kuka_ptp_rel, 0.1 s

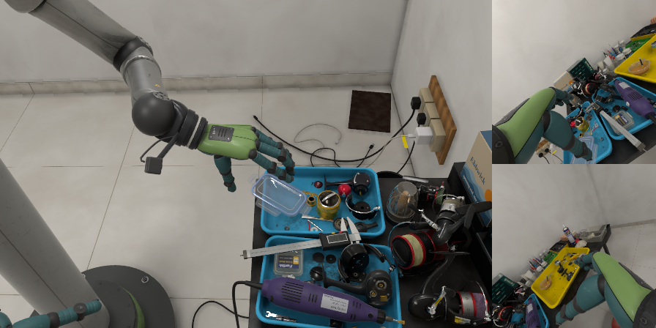R joints 7 27 -32 122 -10 -52 113, 539 -88 238, 56 71 -43, 78 -63 -2, 96, tips 15 -12 123, 21 106 124, 4 106 125, -13 107 122, -28 104 102. L joints 5 34 -24 120 -19 -75 61, 524 294 172, 37 18 -91, -82 -39 -41, 96, tips 15 13 123, 21 -106 124, 4 -106 125, -12 -107 121, -28 -101 104. Camera 841 -118 784, -43 52 -73, 81 58 -7

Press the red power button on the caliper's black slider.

END
